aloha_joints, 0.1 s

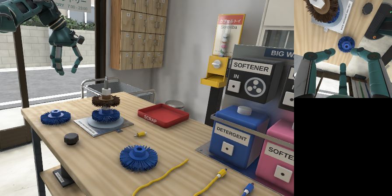R joints -42 26 85 -31 -84 -132, 476 284 216, 1 0 -100, -99 17 0, 48, tips 0 -32 152, 28 16 152, -28 16 153. Torso joints 842. Base. Camera 182 -497 366, 66 69 -30, 73 -68 7
[-0.736, 0.457, 1.478, -0.534, -1.467, -2.312, 0.33, 0.000, -0.032, 0.152, 0.028, 0.016, 0.152, -0.028, 0.016, 0.153, 0.842, 0.000, 0.000, 0.000]

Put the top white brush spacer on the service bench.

[-0.641, 0.521, 1.453, -0.534, -1.513, -2.328, 0.33, 0.000, -0.032, 0.152, 0.028, 0.016, 0.153, -0.029, 0.016, 0.153, 0.842, 0.000, 0.000, 0.000]
